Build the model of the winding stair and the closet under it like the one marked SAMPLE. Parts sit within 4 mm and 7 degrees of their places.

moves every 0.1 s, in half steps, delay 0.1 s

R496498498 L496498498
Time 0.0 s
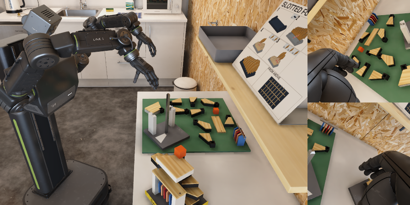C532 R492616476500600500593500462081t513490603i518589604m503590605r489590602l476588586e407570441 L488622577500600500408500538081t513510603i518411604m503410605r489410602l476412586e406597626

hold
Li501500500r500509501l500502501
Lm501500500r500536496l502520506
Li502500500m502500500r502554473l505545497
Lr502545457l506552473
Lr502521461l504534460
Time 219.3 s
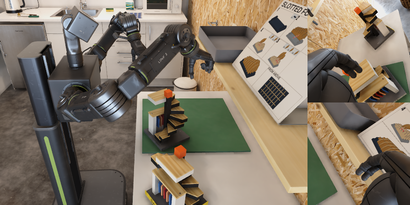C532 R543594456512599507586486548060t512503604i519576605m505575605r492533555l482533550e470588395 L482614516501600500446500584060t513497604i520424606m505425605r492466555l482467550e451586606

hold
hold
hold
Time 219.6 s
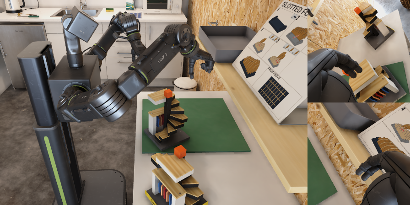C532 R543594456512599507586486548060t512503604i519576605m505575605r492533555l482533550e470588395 L482614516501600500446500584060t513497604i520424606m505425605r492466555l482467550e451586606

done
